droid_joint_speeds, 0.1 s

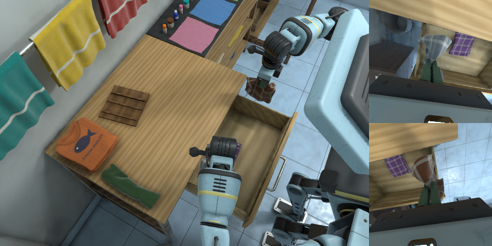R joints 118 50 -77 116 93 -101 66, 459 -226 925, -1 0 -100, 0 -100 0, 4. L joints 117 43 -84 114 89 -94 71, 466 173 880, 0 -1 -100, 0 -100 1, 3. Torso joints 351. Base. Camera 402 492 1811, 24 -41 -88, -88 -48 -2

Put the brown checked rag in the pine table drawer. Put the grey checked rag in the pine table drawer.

[0.00, 0.00, 0.00, 0.00, 0.00, 0.00, 0.00, 0.96, -0.18, 0.01, -0.10, 0.04, -0.28, 0.15, 0.02, 0.96, 0.000, 0.000, 0.000, 0.00]
